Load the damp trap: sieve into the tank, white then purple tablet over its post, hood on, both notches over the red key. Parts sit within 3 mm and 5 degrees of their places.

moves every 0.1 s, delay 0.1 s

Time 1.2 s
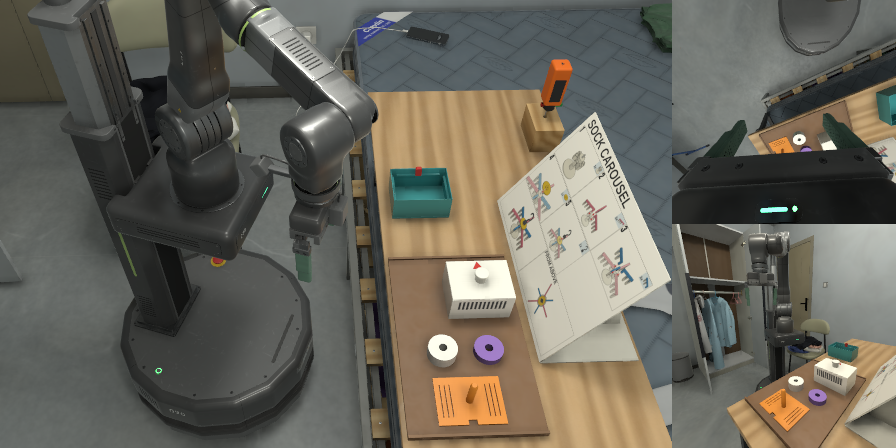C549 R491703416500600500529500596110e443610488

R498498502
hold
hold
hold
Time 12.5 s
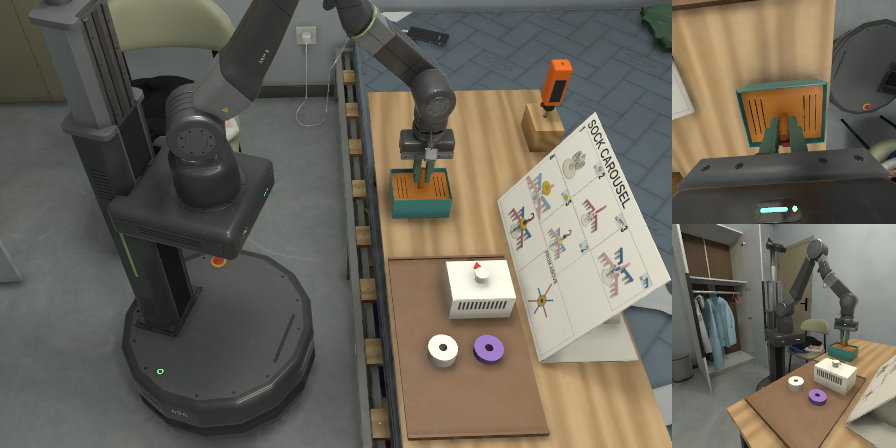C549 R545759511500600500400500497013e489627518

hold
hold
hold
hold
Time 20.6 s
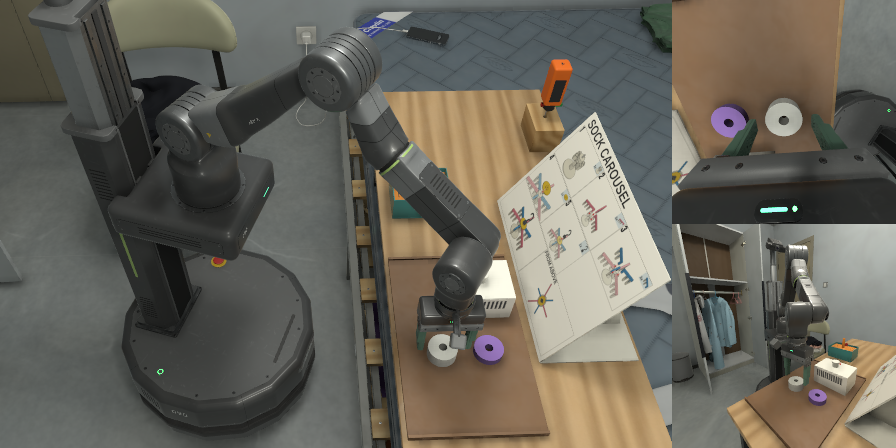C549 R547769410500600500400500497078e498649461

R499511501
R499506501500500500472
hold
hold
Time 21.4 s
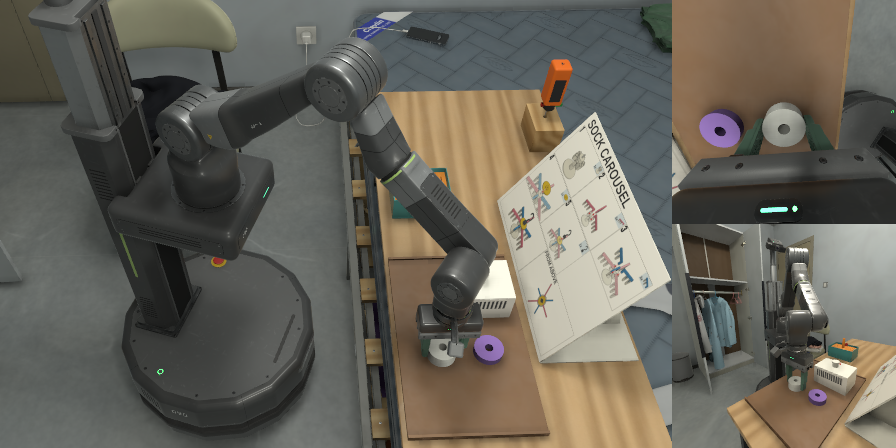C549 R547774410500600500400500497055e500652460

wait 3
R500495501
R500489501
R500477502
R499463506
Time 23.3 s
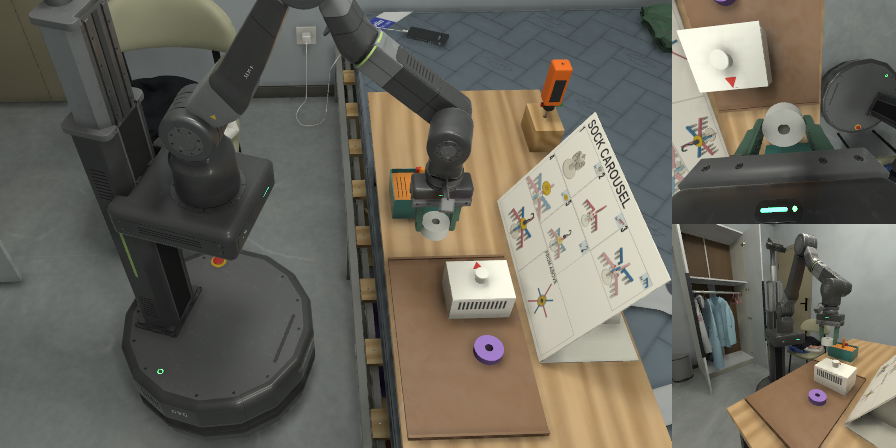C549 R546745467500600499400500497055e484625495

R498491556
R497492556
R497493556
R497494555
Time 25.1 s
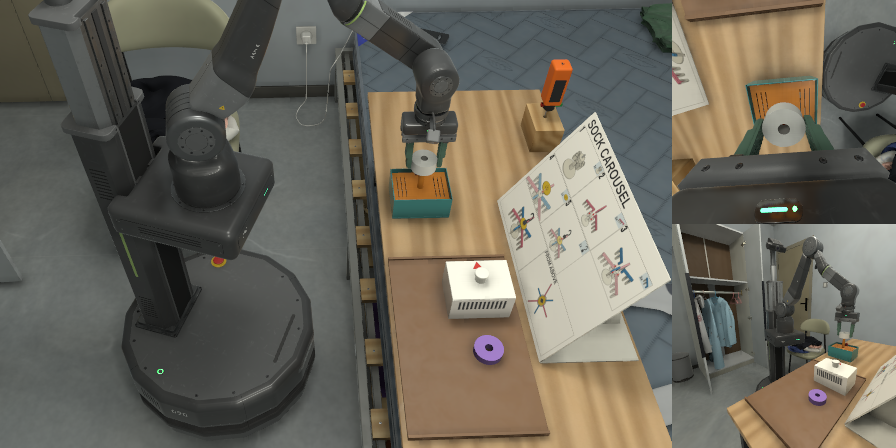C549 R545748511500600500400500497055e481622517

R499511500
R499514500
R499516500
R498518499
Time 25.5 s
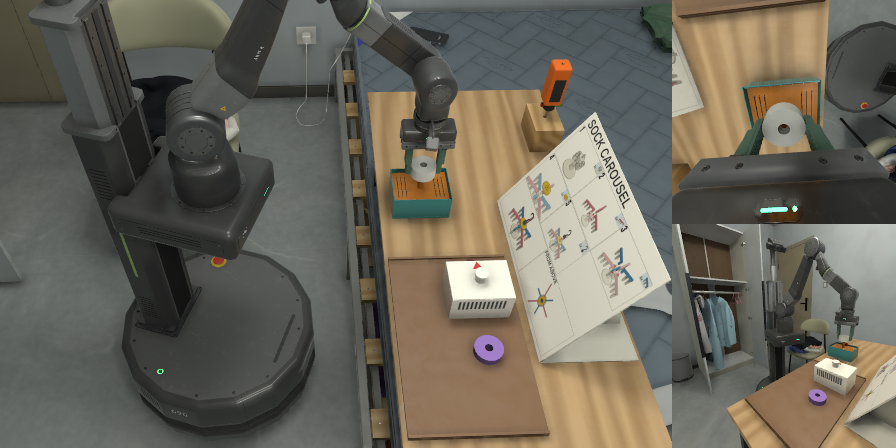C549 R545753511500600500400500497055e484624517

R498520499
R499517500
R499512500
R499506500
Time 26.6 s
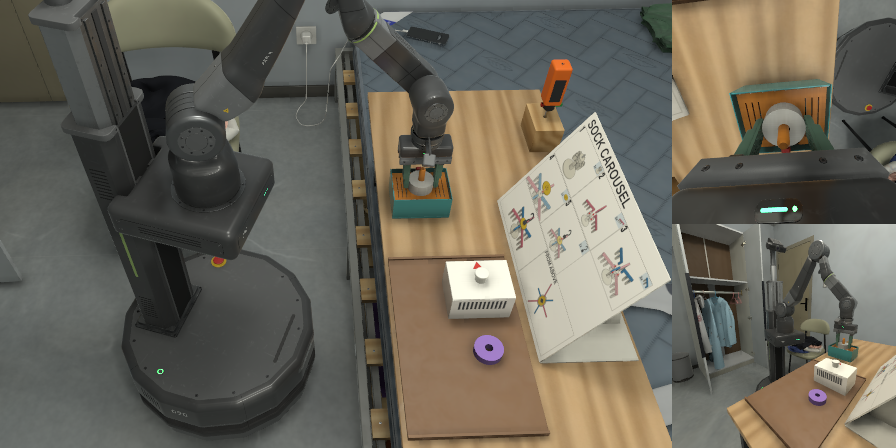C549 R545763511500600500400500497055e491629518

hold
hold
hold
R499496499
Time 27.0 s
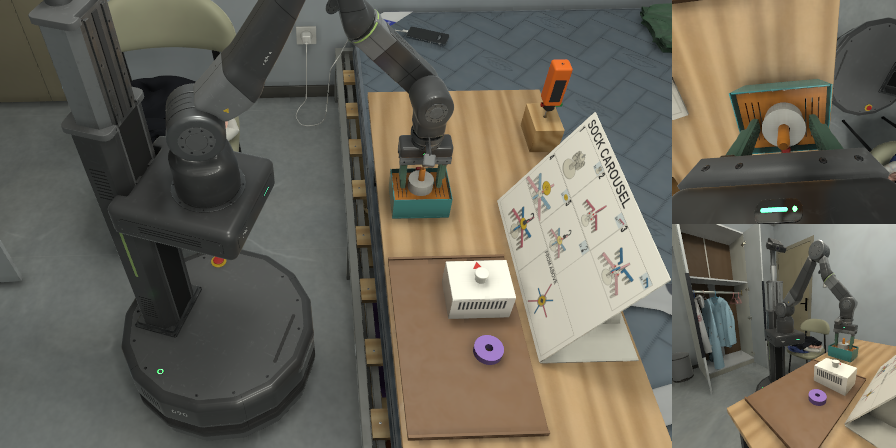C549 R545763511500600500400500497070e491629518

R499490499
R500481495
R502472488
R506469476500500500508
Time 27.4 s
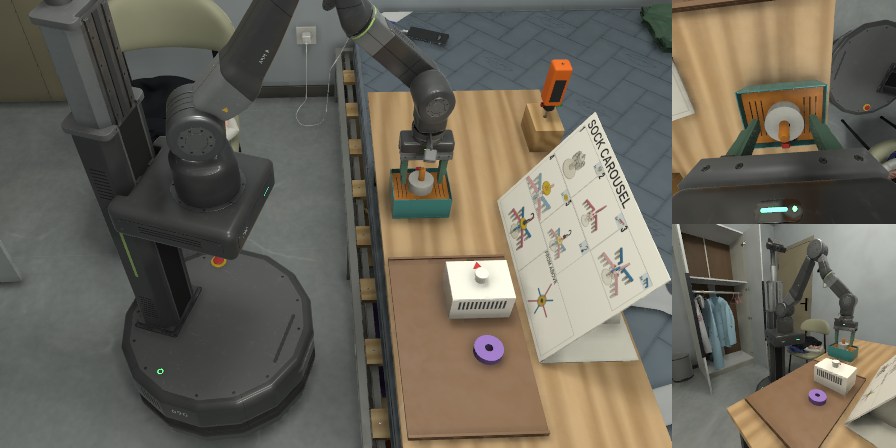C549 R545758510500600500400500497070e488627518

R509473463
R511481453
R512489449
R512495448
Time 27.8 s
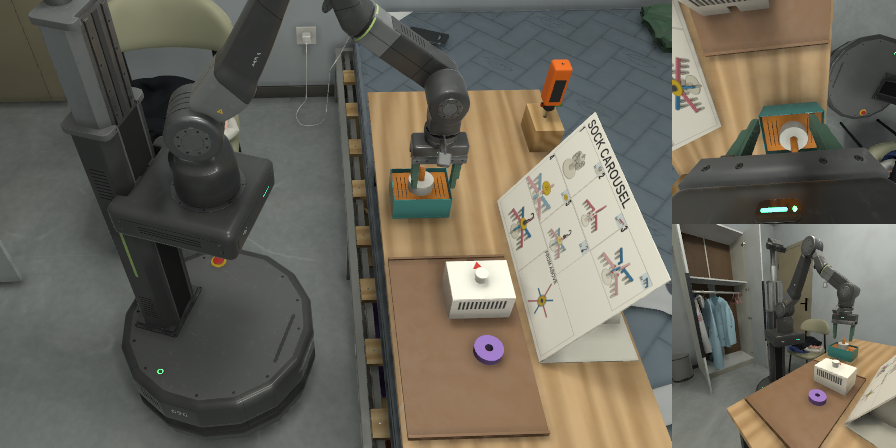C549 R549748493500600500400500497078e485624510

R512498448
R512500448
R513500448
R512500448
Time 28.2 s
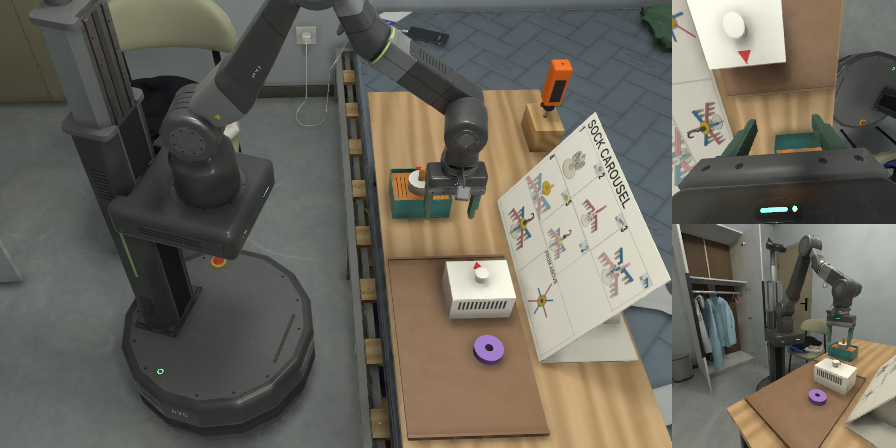C549 R555747470500600500400500497078e489627499

R512499449
R513499449
R513500448
R512501448500500500500
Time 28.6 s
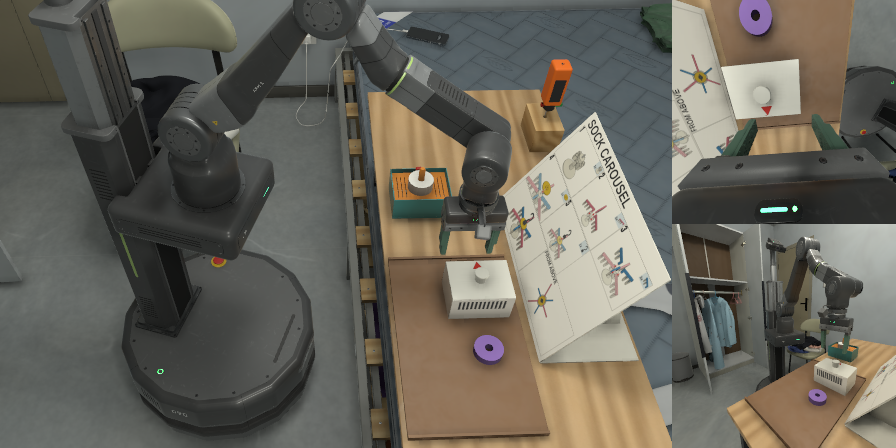C549 R561747448500600500400500497078e494634487

R512501449
R512505450
R512511450
R511519455
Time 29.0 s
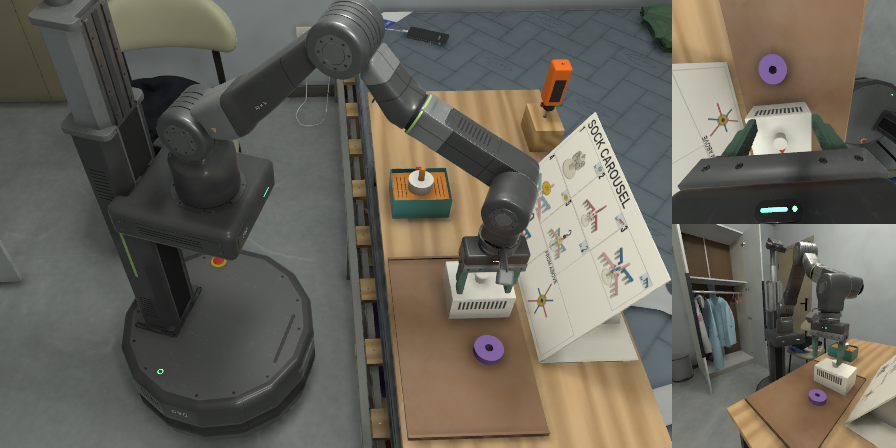C549 R566749426500600500400500497078e500643475

R509529463
R506533476
R503530488
R501522496
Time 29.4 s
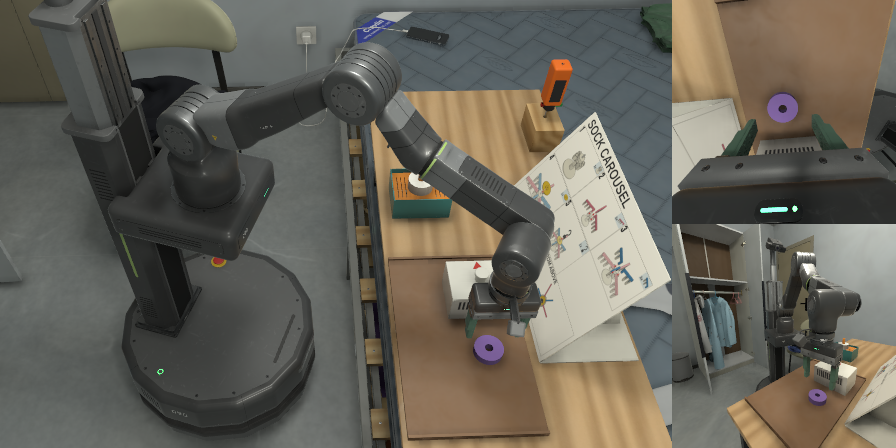C549 R570762411499600501400499497078e506657464

R499515500
R499508501
hold
hold
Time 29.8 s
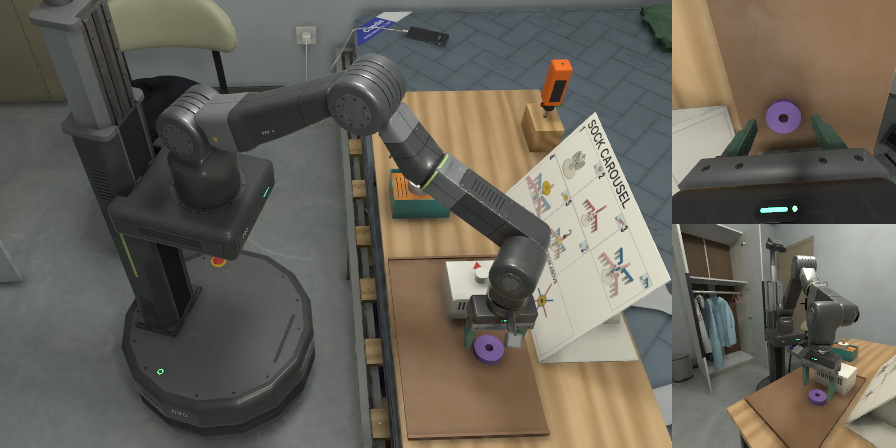C549 R570767411500600500400500497078e508661462

hold
R499501501
R499504501
R500508502
R500513502
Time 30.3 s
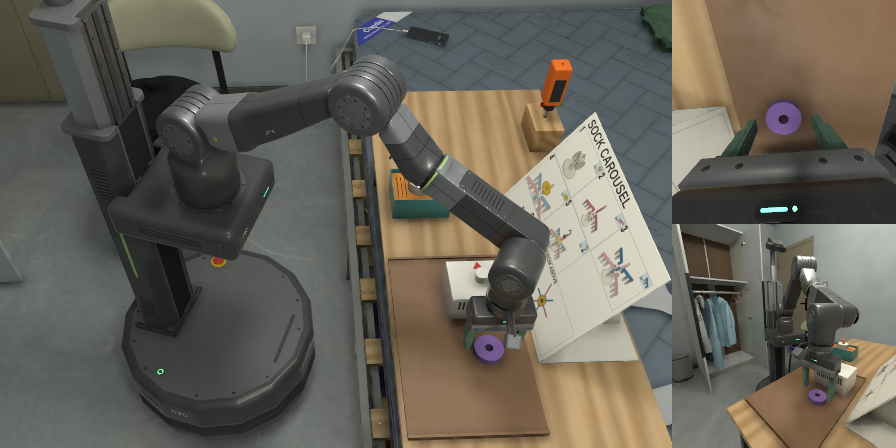C549 R570769411500600500400500497078e509662462

R500514502
R499511501
R499506501500500500471
hold
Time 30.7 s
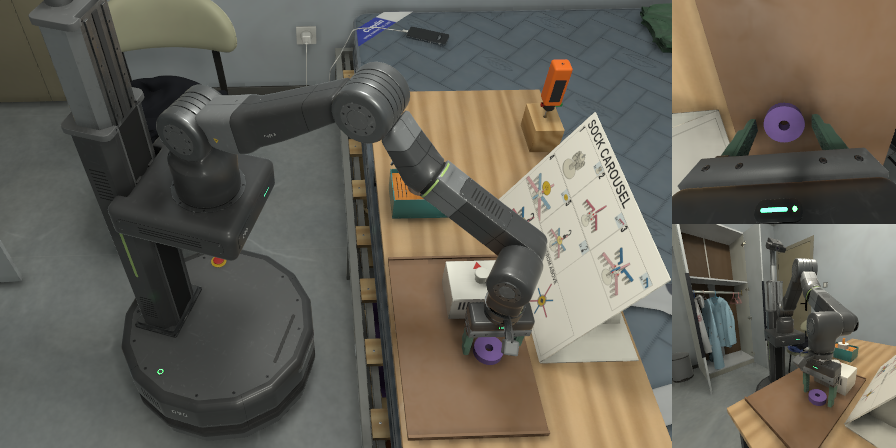C549 R570774411500600500400500497078e510665462

hold
hold
hold
hold
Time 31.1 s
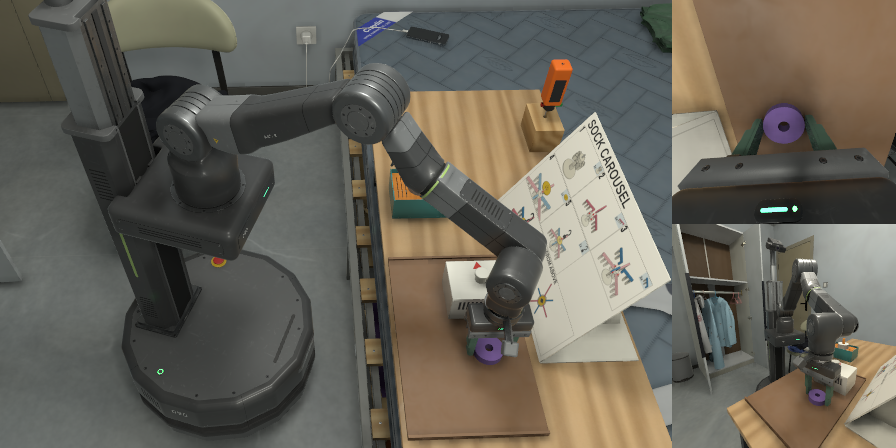C549 R570775411500600500400500497054e510665462

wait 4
R499496500
R499490500
R499479502
R499467505
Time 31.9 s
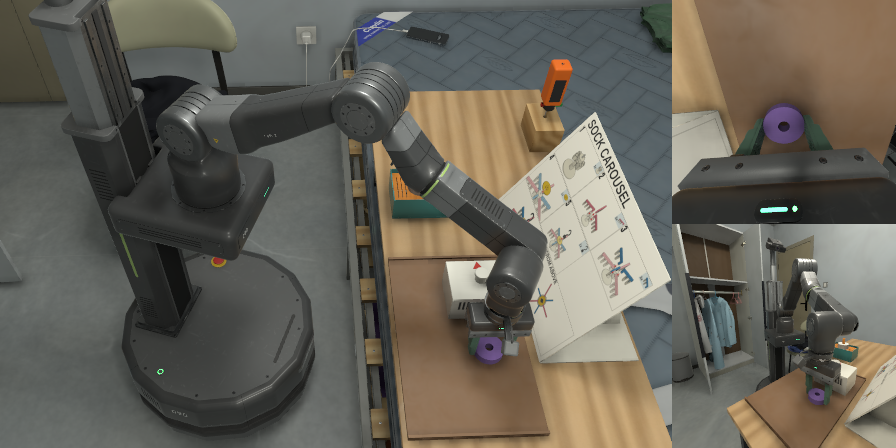C549 R570773411500600500400500497054e510664462

R497458511
R494456521
R491460532
R489467541
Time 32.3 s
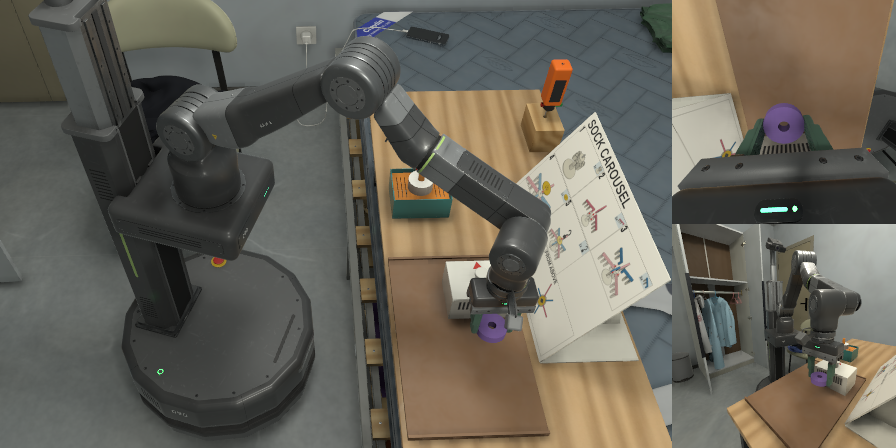C549 R569757416500600500400500497054e505653467

R488477547
R487485550
R486491551
R486494552
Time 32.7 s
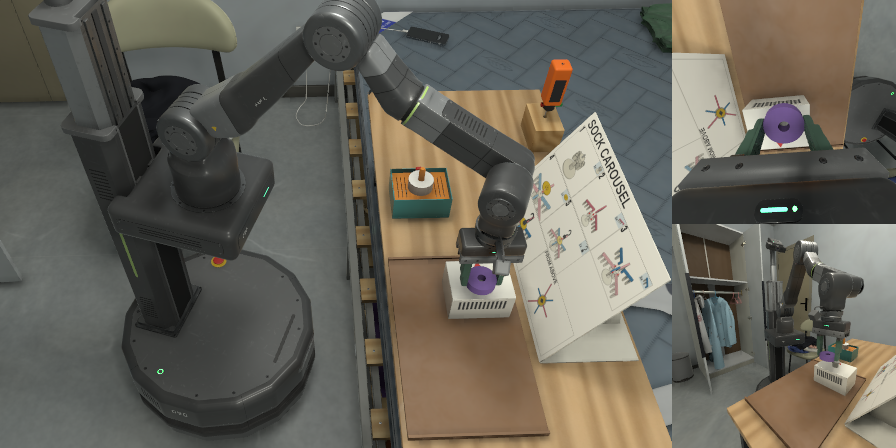C549 R564747435500600500400500497054e498639479

R486495552
R486495552
R486495552
R486495552
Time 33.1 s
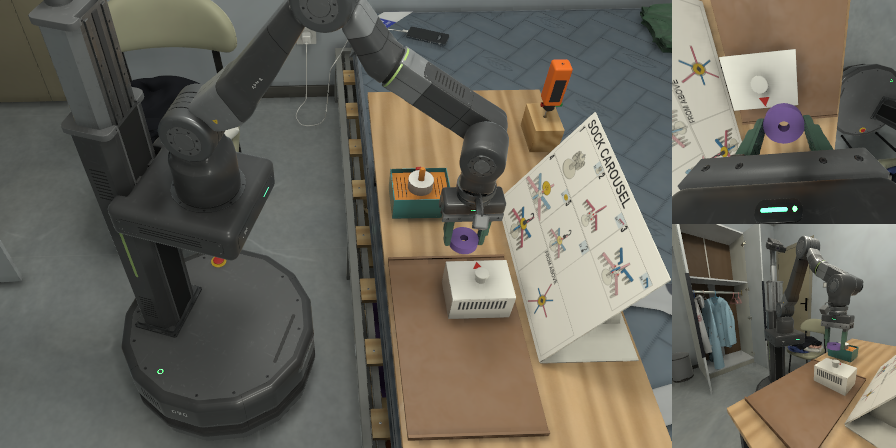C549 R558745457500600500400500497054e492631491

R486495552
R486495552
R486495552
R486496552
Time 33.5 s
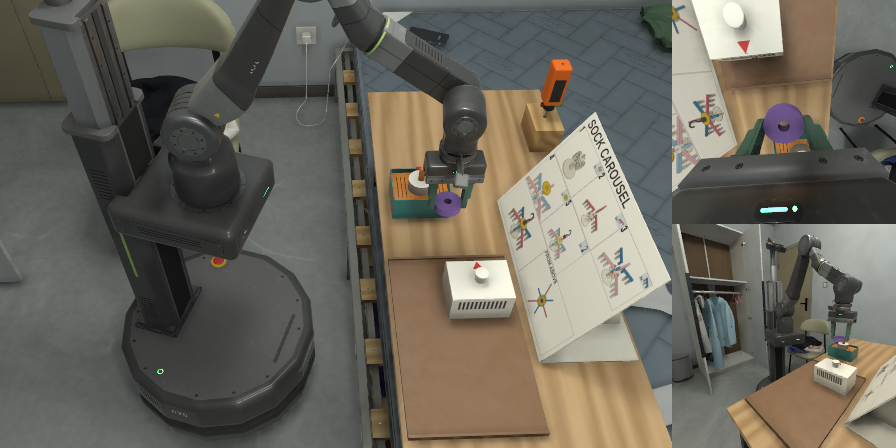C549 R553743480500600500400500497054e485625502

R486497551
R486499549
R488502541
R491506530
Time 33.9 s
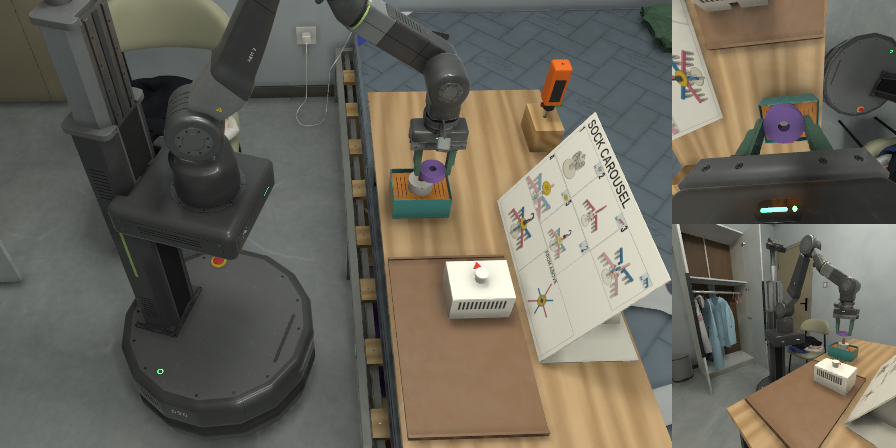C549 R547742502500600500400500497054e479621512

R495508518
R497509507
R499508501
R499505499
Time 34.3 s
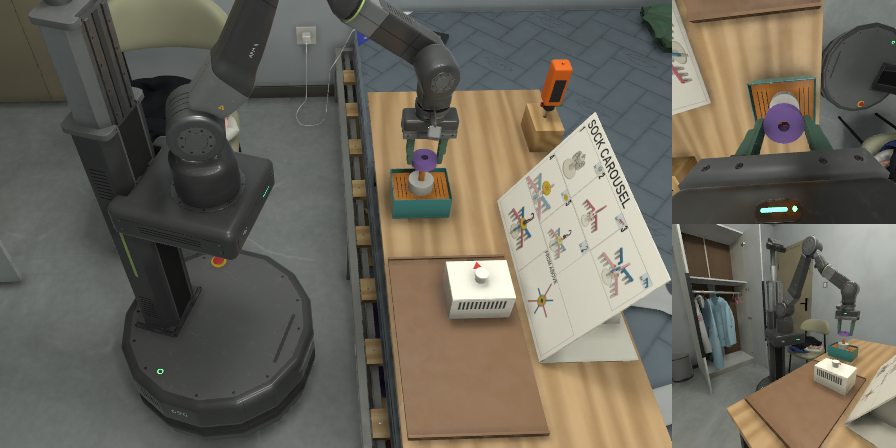C549 R545745511500600500400500497054e480621516

hold
hold
hold
R499500500
R499503500
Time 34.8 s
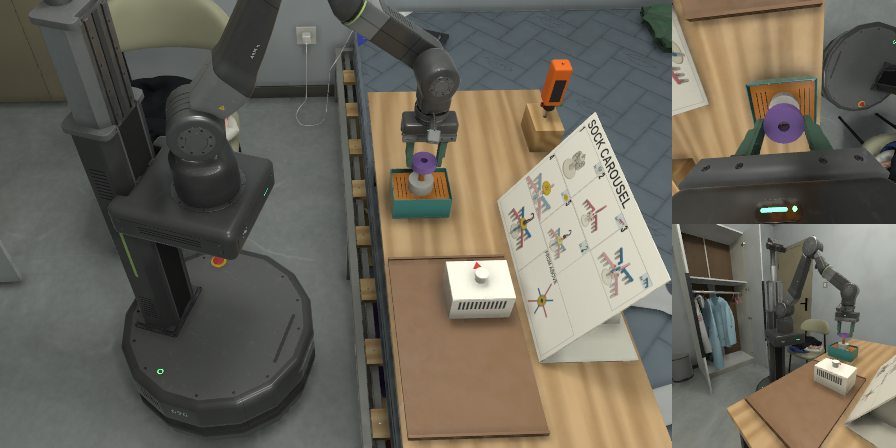C549 R545747511500600500400500497054e481622516

R499505499
R499507499
R498508499
R498508500
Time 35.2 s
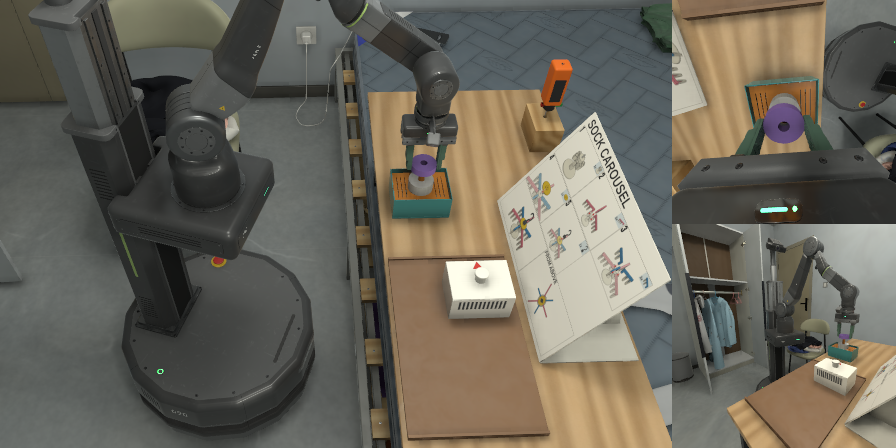C549 R545749511500600500400500497054e482623517

R499510500
R499514500
R499514500
R499510500
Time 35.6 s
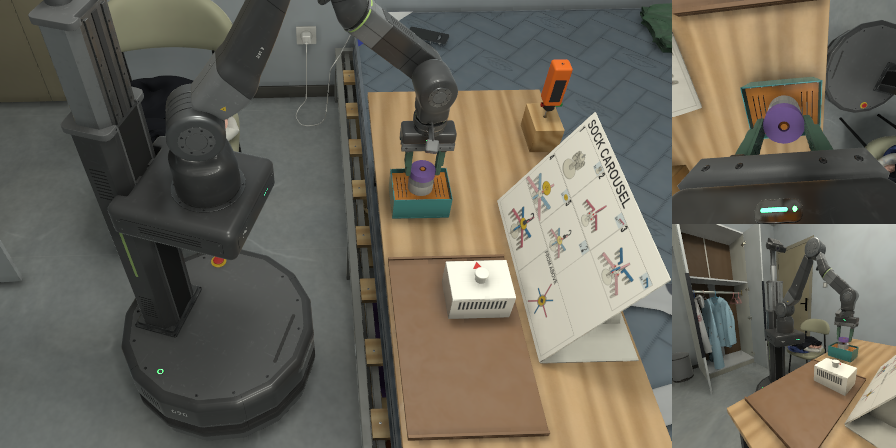C549 R545754511500600500400500497054e485625517

R499505499
R499502499
hold
hold
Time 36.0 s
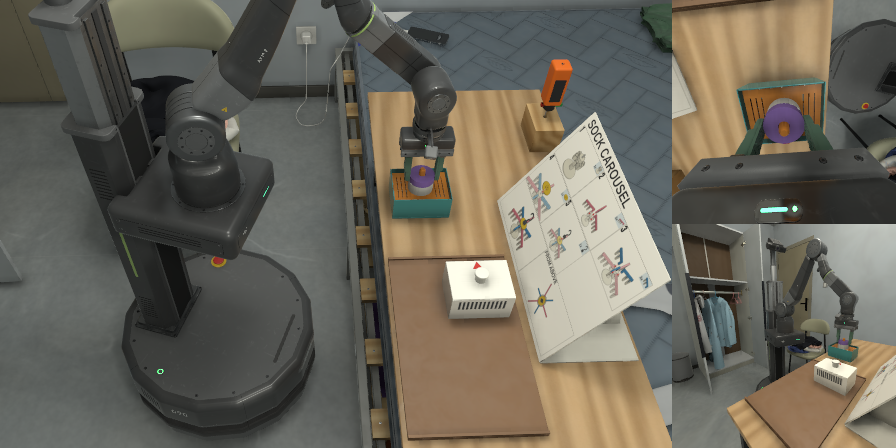C549 R545757511500600500400500497054e487626518

R499501500500500500516
hold
hold
hold
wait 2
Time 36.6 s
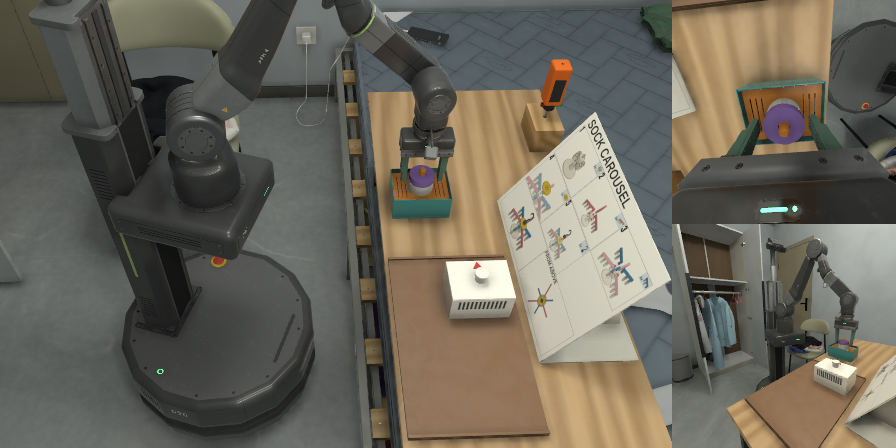C549 R545758511499600500400499497070e488627518

R499495499
R499489498
R502482491
R506475479
R510475466500500499488
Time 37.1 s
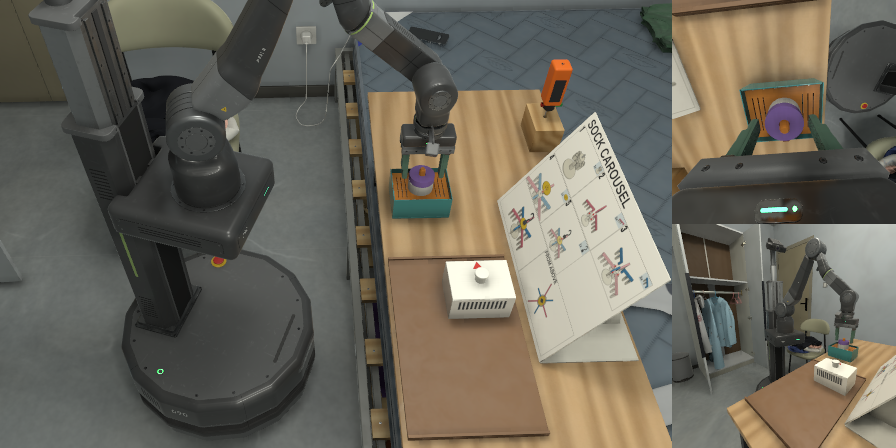C549 R545754510499600500400499497070e485625516

R514480455
R517487449
R517492447
R517494447
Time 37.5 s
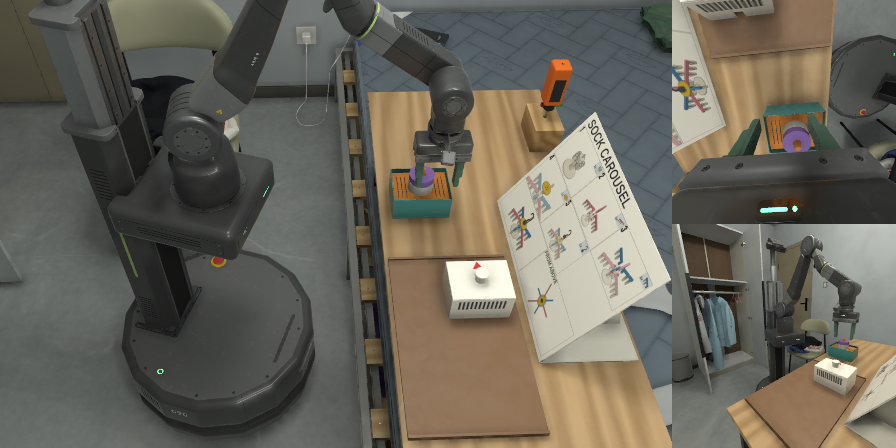C549 R551745492500600500400500497058e485624507

R517495447
R517495447
R517496447
R517497447
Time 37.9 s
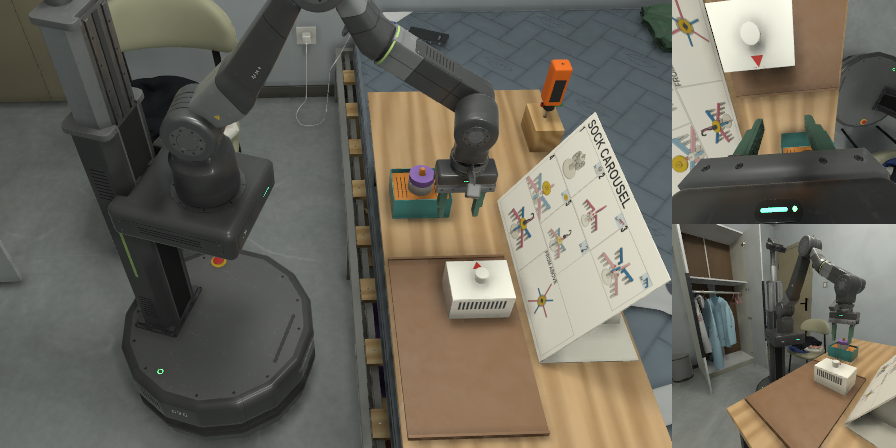C549 R559743469500600501400500497058e490629496

R517499449
R514502456
R510506467
R506508480
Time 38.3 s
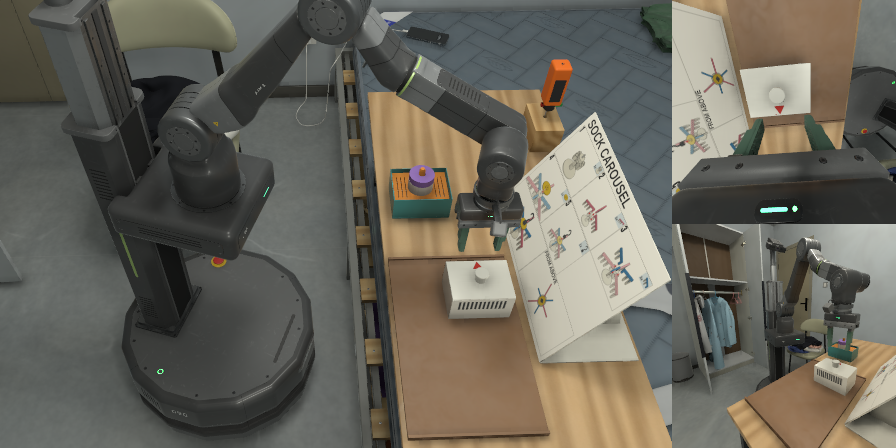C549 R566743447500600501400500497058e497636485

R502509492
R500507499
R499503501500499500500
hold
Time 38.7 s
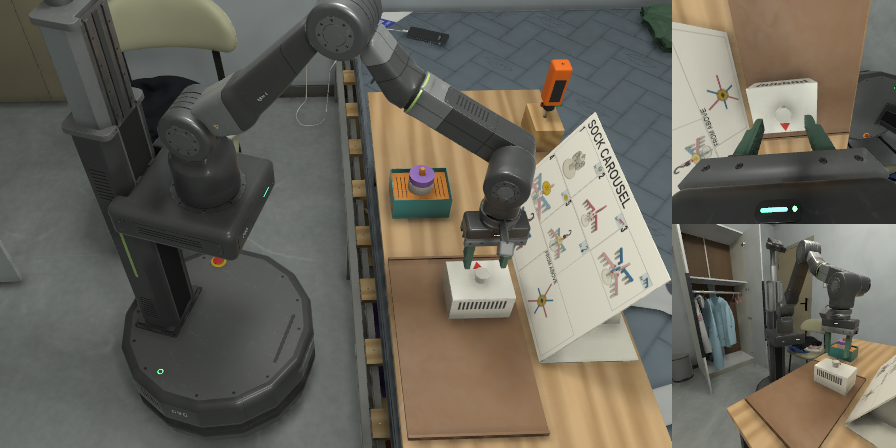C549 R568747442500600500400500497058e499640482

hold
R500500501
R500504501
R499509501
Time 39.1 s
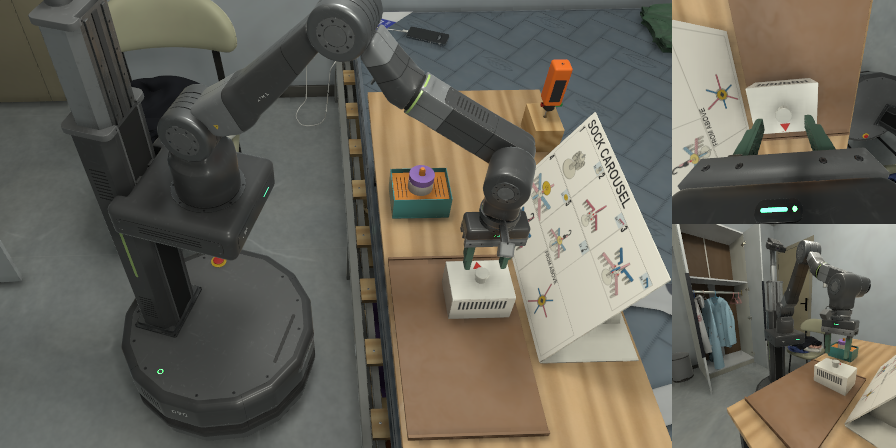C549 R568747442500600500400500496058e500640482

R499515501
R500519501
R500517501
R499512501500500499460
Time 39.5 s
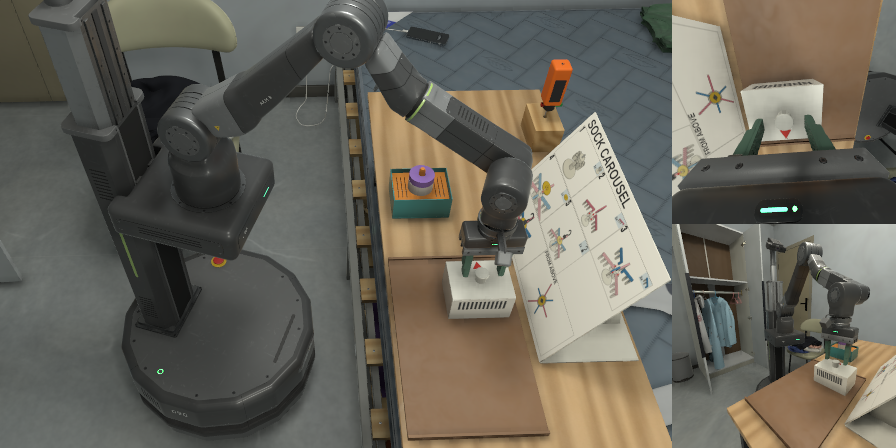C549 R568754442500600501400500496058e502643481

R499505501
hold
hold
R499499500
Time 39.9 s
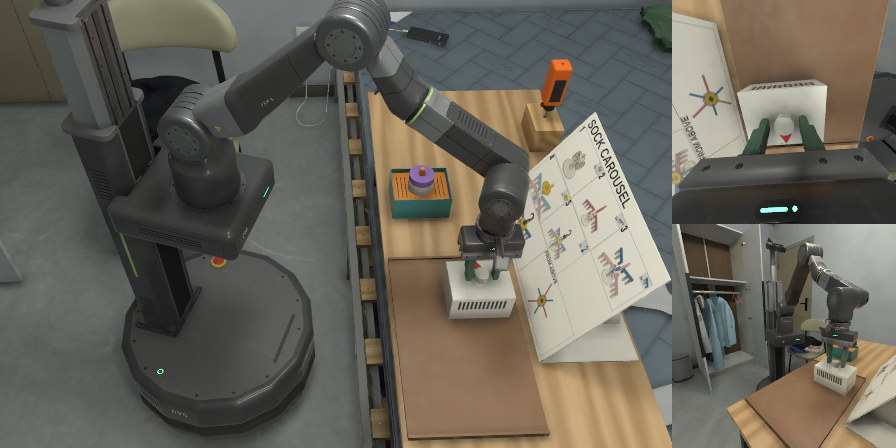C549 R568757442501600501400501496031e503644481

hold
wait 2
R499496501
R498491503
R496484510
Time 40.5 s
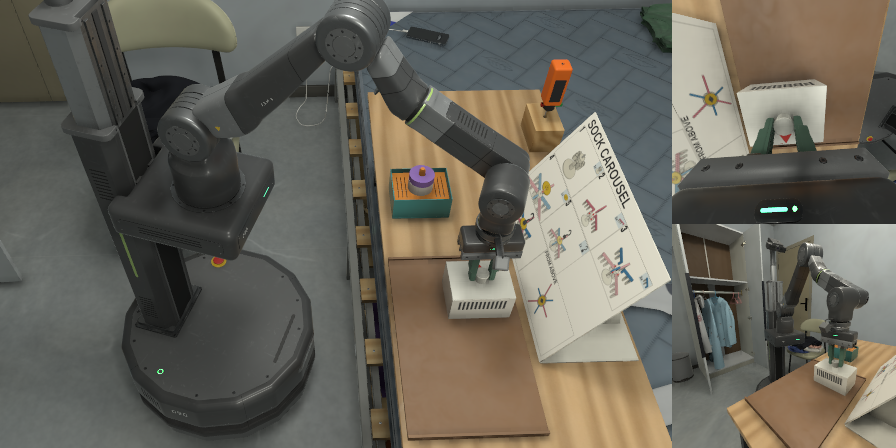C549 R568756442501600501400501496027e503644481

R492478521
R489474532
R486473539
R484474544500501501500
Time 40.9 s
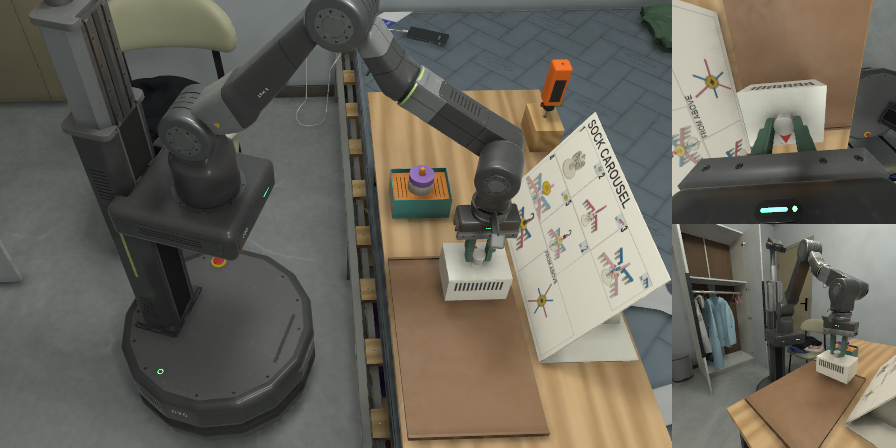C549 R565748450501600500400501496027e497636486

R483476546
R484478546
R484478546
R483478546
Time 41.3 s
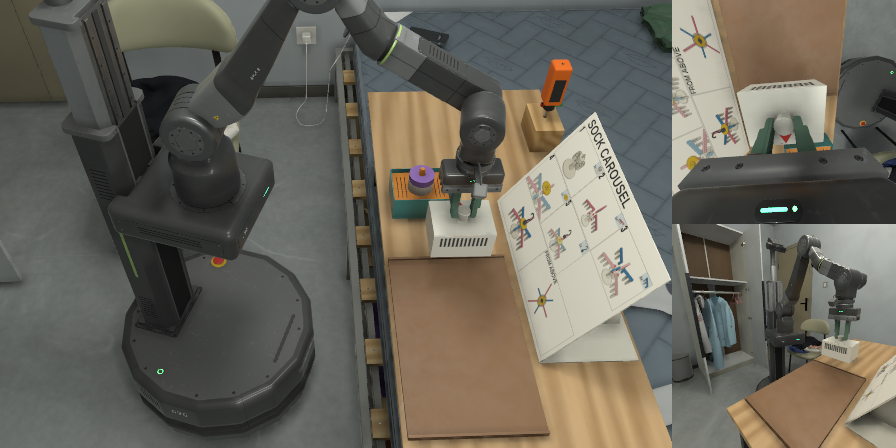C549 R559738470500600500400500497027e487626497

R483478546
R483479546
R483480547
R484483546
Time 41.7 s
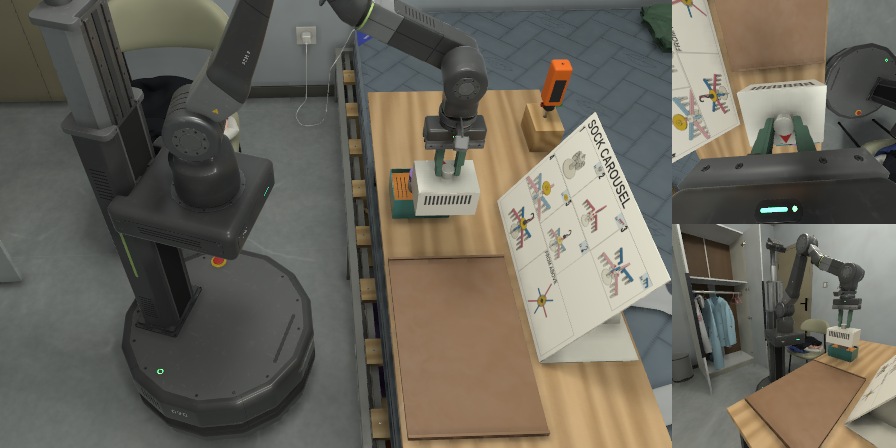C549 R552729490500600500400500497027e476619507

R484488544
R487497535
R491506523
R495511512
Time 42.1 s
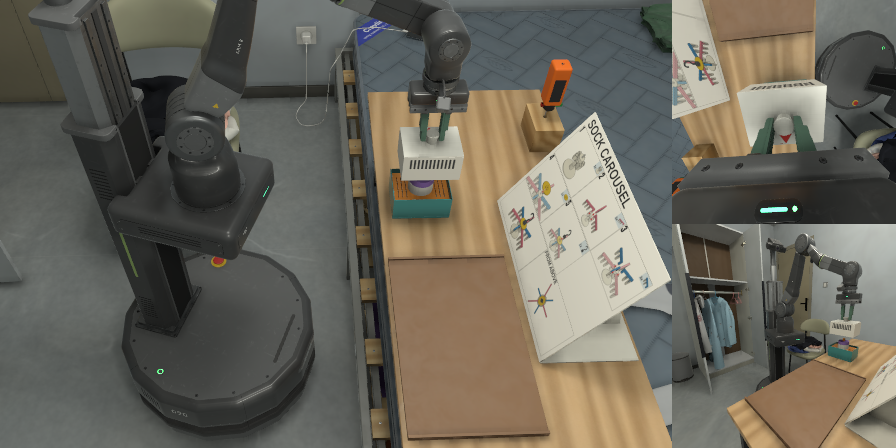C549 R546724508500600500400500497027e468615513

R498511504
R498508500
R499504499
R499501500
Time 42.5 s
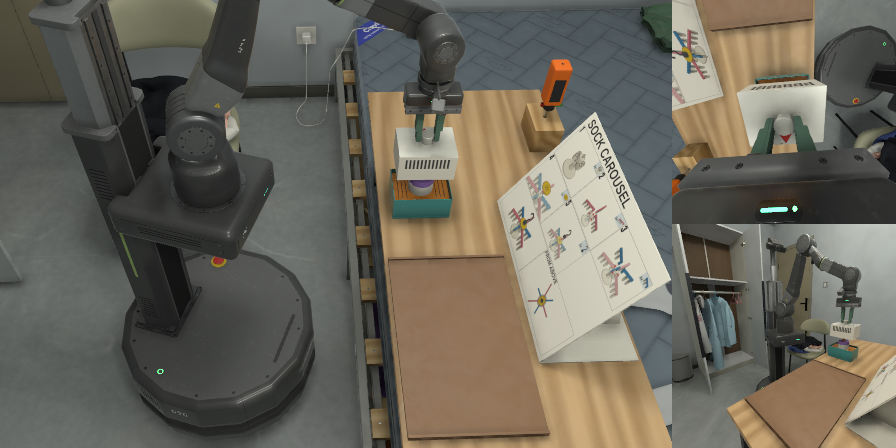C549 R545729511500600500400500497027e470616515

hold
hold
hold
R500502499
R500506499
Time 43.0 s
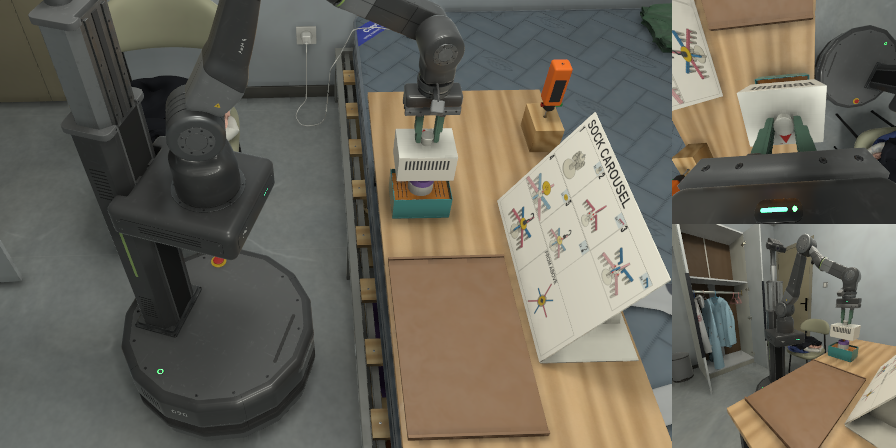C549 R545730511500600500400500497027e470616515

R500512499
R500518500
R500520500
R499519500
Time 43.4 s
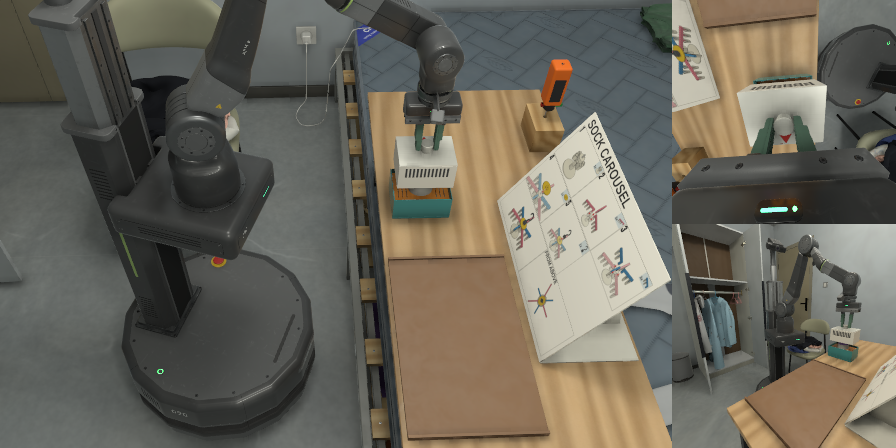C549 R545736511500600500400500497027e473618515

R498514500
R499510500
R499508499
R499508499
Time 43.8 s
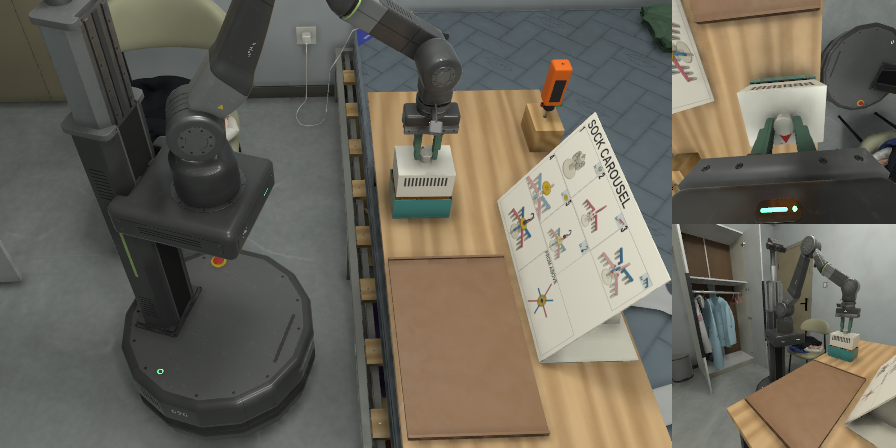C549 R545742511500600500400500497027e477620516

R498507500
R499507500
R499505500
hold
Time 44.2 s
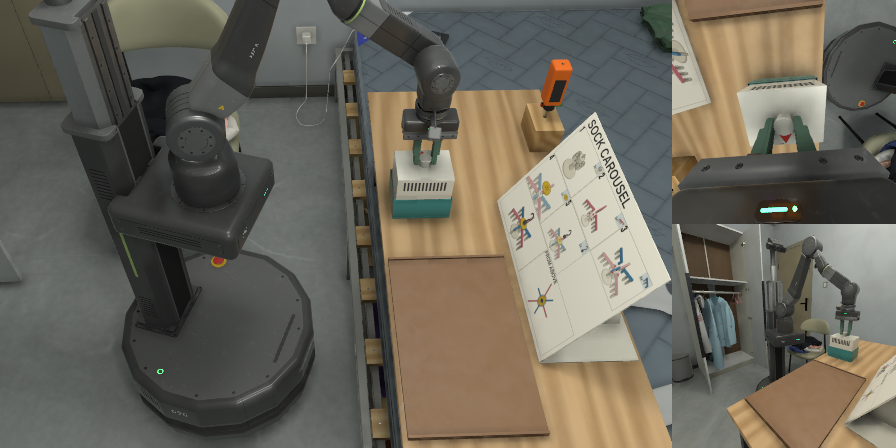C549 R545746511500600500400500497027e480621516

hold
R499500499500500500523
hold
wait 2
R499500500
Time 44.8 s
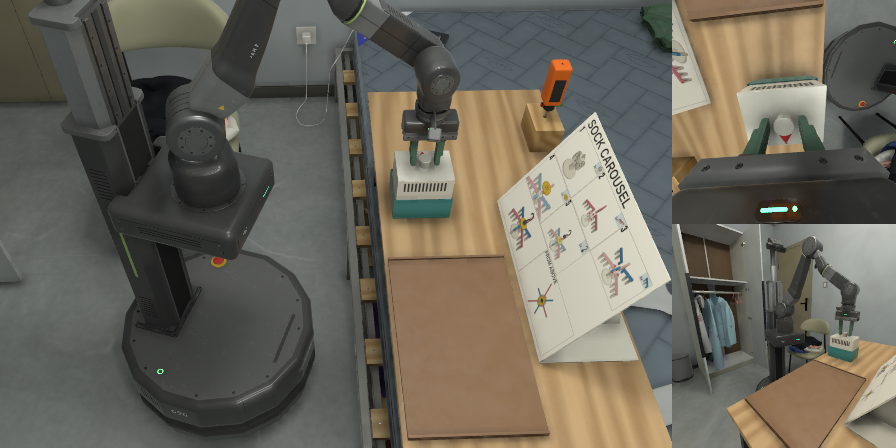C549 R545746511500600500400500497050e480622516

hold
R498498500500500500540
R498494500500500500540
R499487500500500500540
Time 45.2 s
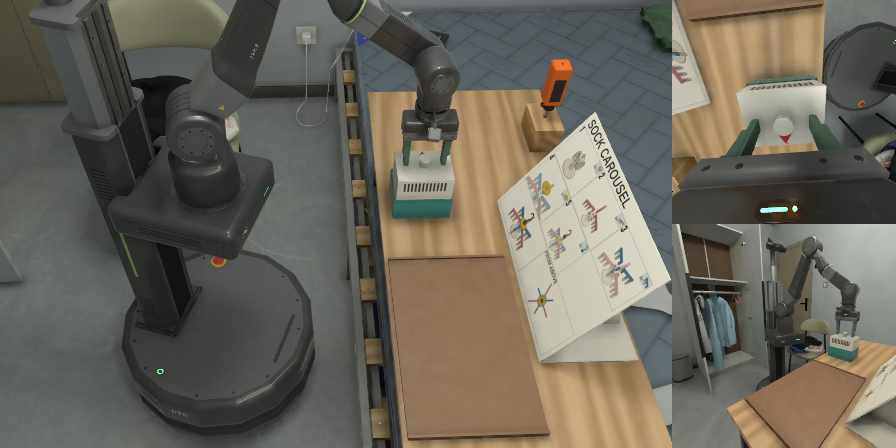C549 R545746511500600500400500497081e480622516

R500477500
R499468499
R499463499
R499464500
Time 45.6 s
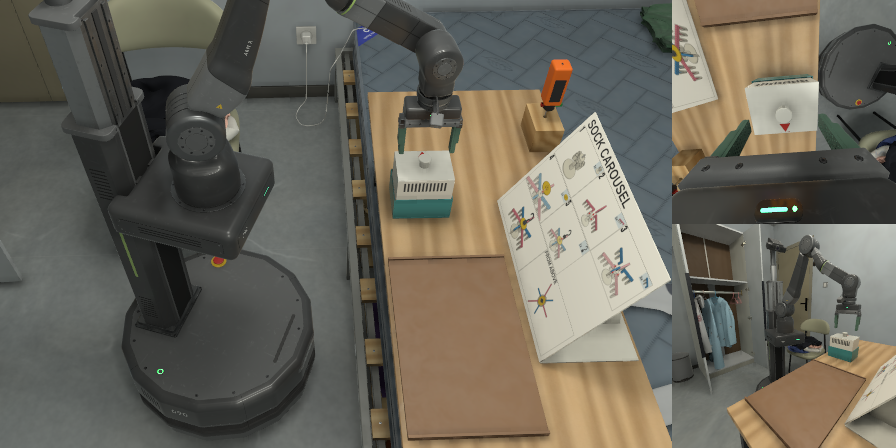C549 R545735511500600500400500497108e475618516

R499473500
R499483500
R499492499
hold
